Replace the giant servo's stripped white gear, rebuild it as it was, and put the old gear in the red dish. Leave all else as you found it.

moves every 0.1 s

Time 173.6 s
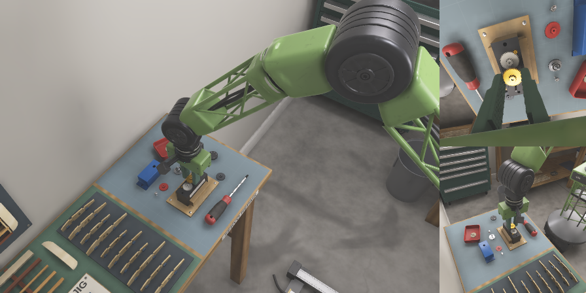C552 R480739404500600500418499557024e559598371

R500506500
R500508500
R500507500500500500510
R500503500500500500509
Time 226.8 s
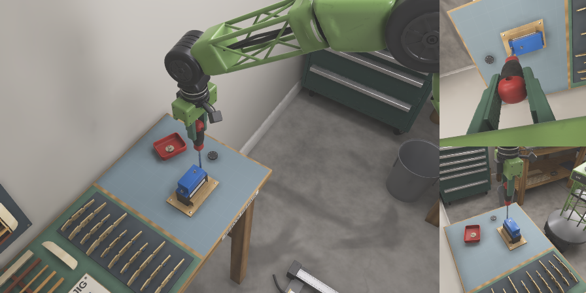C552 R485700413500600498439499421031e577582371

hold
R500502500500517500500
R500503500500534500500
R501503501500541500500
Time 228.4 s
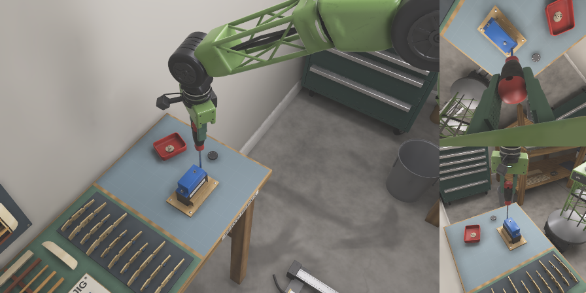C552 R486700413498600501466499594031e578580370

R500503500500541500500
R500503500500540500500
R500503499500540500500
R500503499500541500500
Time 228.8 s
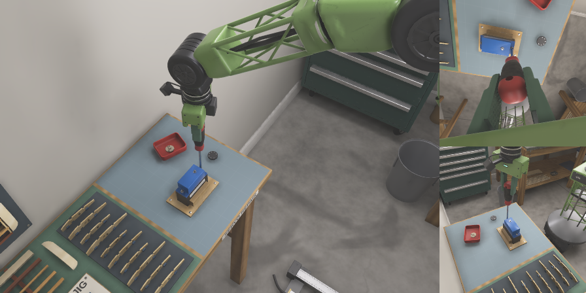C552 R486700413499600502525499597031e578580369

R500503500500541500500
R500503500500540500500
R500503500500540500500
R499503500500540500500
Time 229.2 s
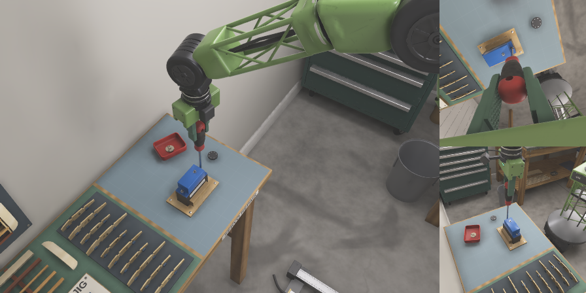C552 R486700413500600502575499566031e578580369

R499503500500541500500
R499503500500541500500
R500503500500540500500
R500503500500541500500
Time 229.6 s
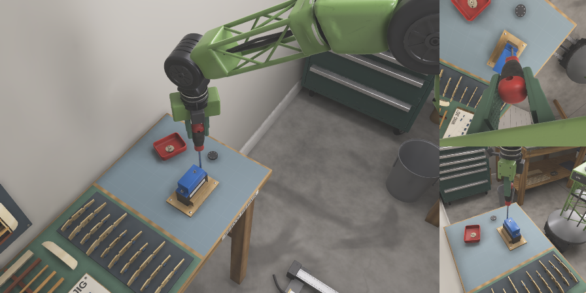C552 R486700413501600501599499511031e577581369

R500503500500542500500
R499503500500542500500
R499503501500542500500
R500503501500542500500
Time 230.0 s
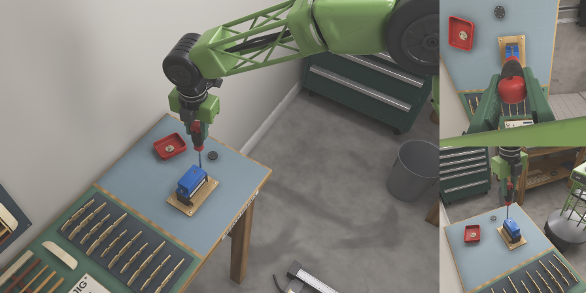C552 R486700413502600501591499458031e576582369

R500503501500542500500
R500503501500542500500
R500503501500542500500
R500503501500542500500
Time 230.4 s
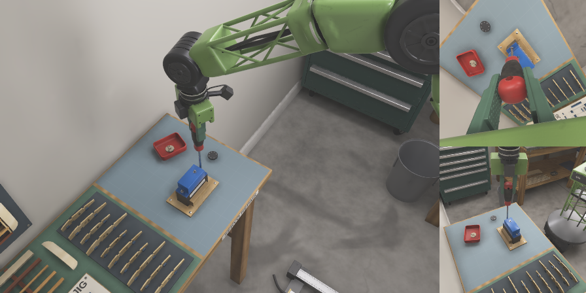C552 R486700413501600499542499409031e576582370

R499503500500542500500
R499503500500542499500
R500503501500542500500
R500503501500532500500
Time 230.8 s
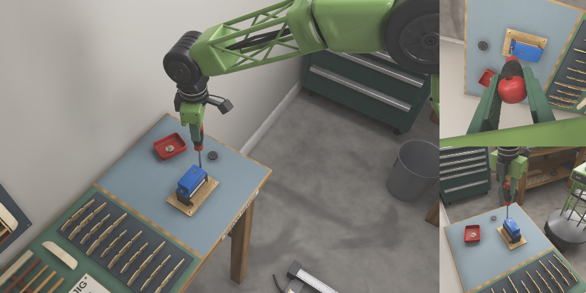C552 R485700413501600498482498402031e576582370

R500503500500515500500
hold
hold
R500502500
R500500500
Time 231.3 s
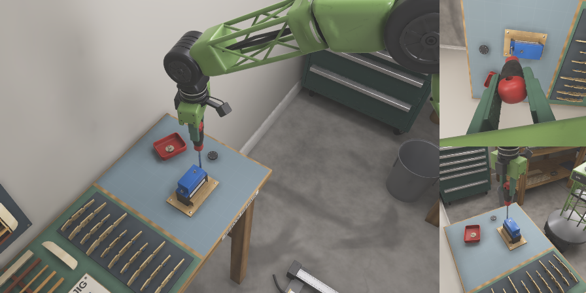C552 R485700413501600498476499403031e576582370

R500499500500497500500
R500498500500482500500
R500498500500467500500
R500499499500460500500
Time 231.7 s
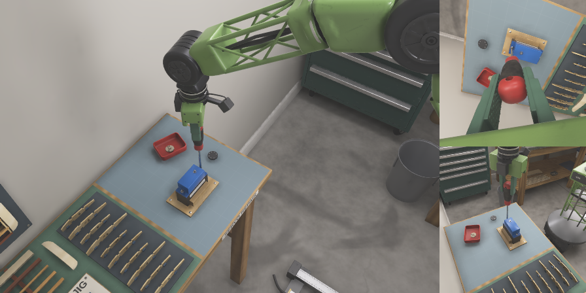C552 R485700413501600499501499400031e576582370

R500500499500458500500
R500500500500458500500
R501500500500459500500
R501500500500460500500
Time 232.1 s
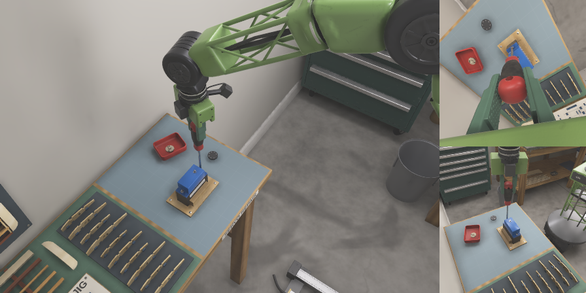C552 R485700413502600500560499420031e576582370

R501499499500460500500
R500500500500460500500
R500500500500459500500
R501500500500459500500
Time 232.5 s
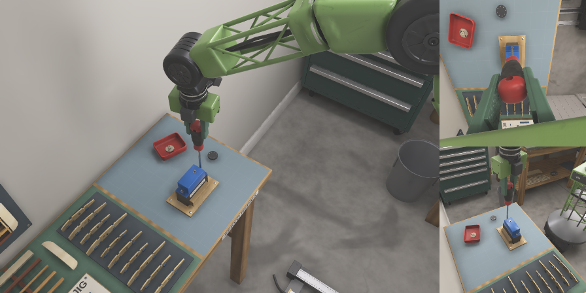C552 R486700413501600501595499469031e577581369

R501500500500460500500
R501500500500460500500
R501500500500460500500
R501499500500460500500
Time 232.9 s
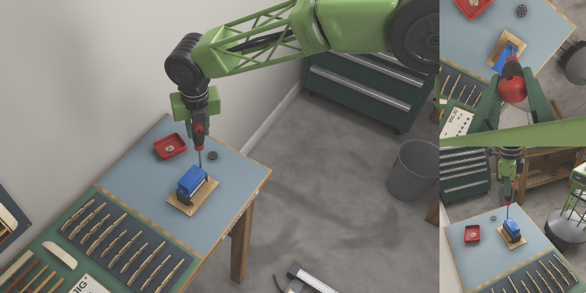C552 R486700413501600501596499529031e577581369

R500499501500460500500
R500500501500459500500
R500500501500459500500
R500500500500460500500
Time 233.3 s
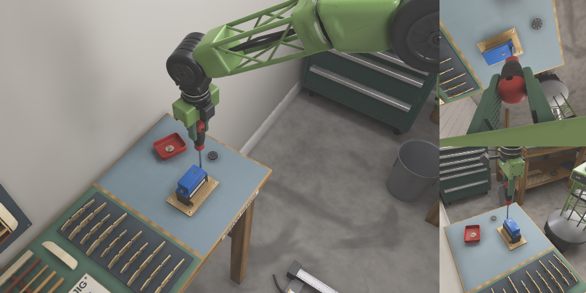C552 R486700413500600501561499579031e578580369

R500500500500460500500
R500500501501460500500
R500500501500460500500
R500500500500459500500
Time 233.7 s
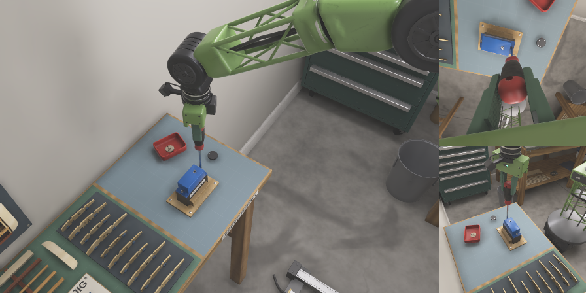C552 R486700413499600501505499600031e578580369

R500500501500459500500
R500499500500460500500
R499500500500460500500
R499500500500460500500
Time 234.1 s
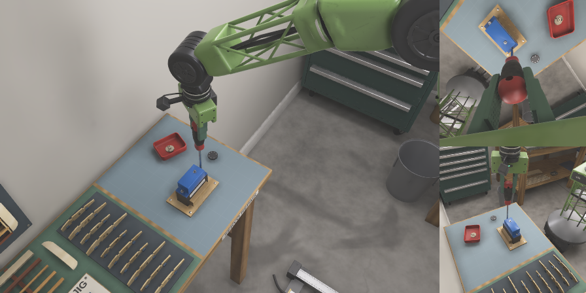C552 R486700414498600500446499584031e578580370

R500500501500460500500
R500500501500459500500
R499499500500459500500
R499500500500463500500
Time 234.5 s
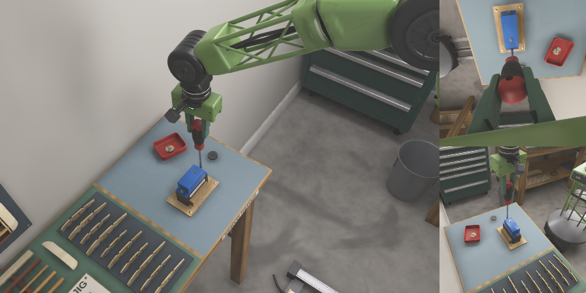C552 R486700414499600499407499538031e578581370

R500502500500477500500
R500504500500494500500
R500503500500516500500
R500503500500533500500
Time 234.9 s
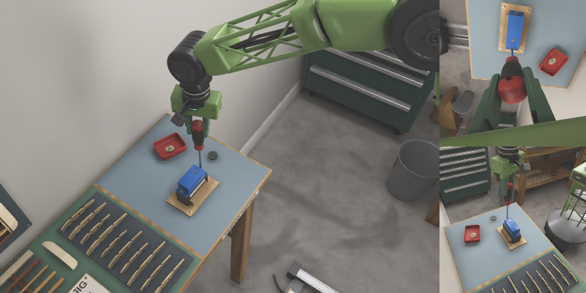C552 R486700414499600499404499528031e578581370

R501503500500540500500
R501503499500541500500
R500503499500541500500
R500503500500541500500
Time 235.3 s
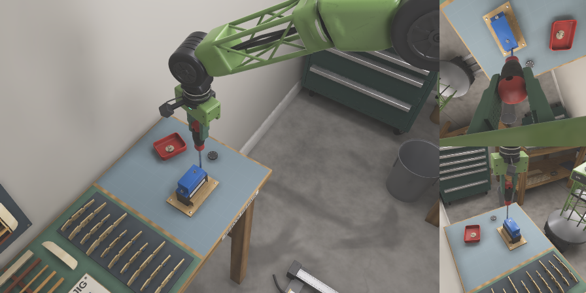C552 R486700414498600500436499577031e578580370

R500503500500542500500
R500503500500542500500
R500503499500541500500
R500503499500541500500
